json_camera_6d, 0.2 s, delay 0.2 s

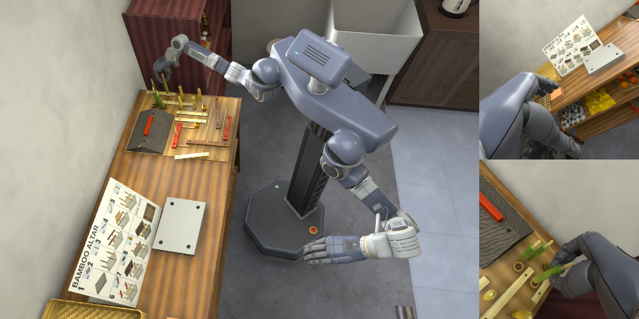R -389 -413 1677, 0 53 85, -99 12 -8, 9, tips 15 35 124, 23 59 125, 6 58 125, -10 40 58, -21 40 53. L 258 279 979, -24 50 83, 97 18 17, 96, tips 15 12 123, 21 -106 124, 4 -106 125, -13 -107 122, -28 -104 102. Base. Camera 1374, 0 -53 -85
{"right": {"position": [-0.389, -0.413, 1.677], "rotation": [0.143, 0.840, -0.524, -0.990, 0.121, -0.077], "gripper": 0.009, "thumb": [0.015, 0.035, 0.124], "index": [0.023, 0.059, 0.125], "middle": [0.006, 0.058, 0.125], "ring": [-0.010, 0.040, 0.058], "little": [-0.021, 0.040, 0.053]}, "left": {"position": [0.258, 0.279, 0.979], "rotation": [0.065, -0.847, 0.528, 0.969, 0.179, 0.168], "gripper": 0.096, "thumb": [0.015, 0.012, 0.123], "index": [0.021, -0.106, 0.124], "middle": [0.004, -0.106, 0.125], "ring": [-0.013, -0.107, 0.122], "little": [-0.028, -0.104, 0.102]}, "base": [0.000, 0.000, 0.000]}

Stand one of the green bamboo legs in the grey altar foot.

{"right": {"position": [-0.354, -0.363, 1.597], "rotation": [0.175, 0.832, -0.526, -0.985, 0.152, -0.088], "gripper": 0.000, "thumb": [0.016, 0.041, 0.122], "index": [0.023, 0.055, 0.124], "middle": [0.006, 0.054, 0.123], "ring": [-0.010, 0.042, 0.056], "little": [-0.021, 0.041, 0.052]}, "left": {"position": [0.258, 0.280, 0.978], "rotation": [0.065, -0.847, 0.527, 0.969, 0.179, 0.169], "gripper": 0.096, "thumb": [0.015, 0.012, 0.123], "index": [0.021, -0.106, 0.124], "middle": [0.004, -0.106, 0.125], "ring": [-0.013, -0.107, 0.122], "little": [-0.028, -0.104, 0.102]}, "base": [0.000, 0.000, 0.000]}
